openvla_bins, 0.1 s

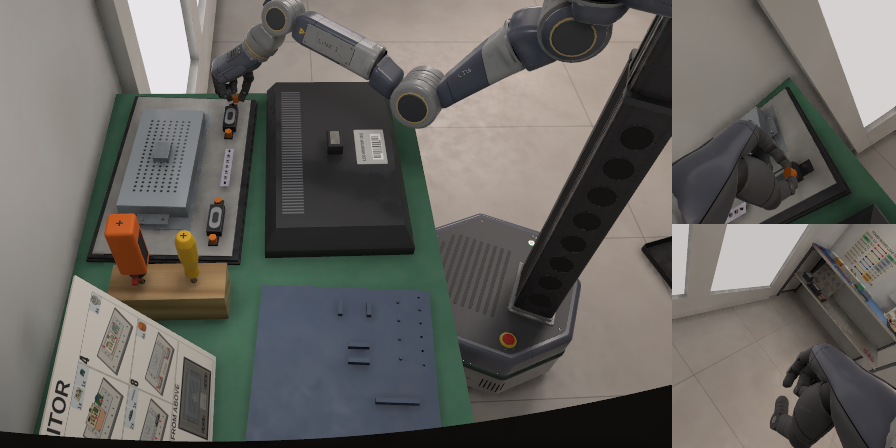R 243 -856 1761, -4 61 79, -42 -73 54, 4, tips 18 33 106, 18 61 108, 7 43 74, -10 40 66, -22 39 60. L -220 -277 1305, -4 62 79, 100 -1 5, 3, tips 15 -32 124, 16 -57 126, 7 -44 69, -10 -41 61, -22 -40 55. Base. Camera 935, 4 -61 -79

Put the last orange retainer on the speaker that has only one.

128 128 128 128 128 128 12 128 128 128 128 128 128 128 128 128 128 128 128 128 128 128 126 127 131 128 129 129 0 128 128 128 128 128 128 128 128 128 128 128 128 128 128 128 128 128 128
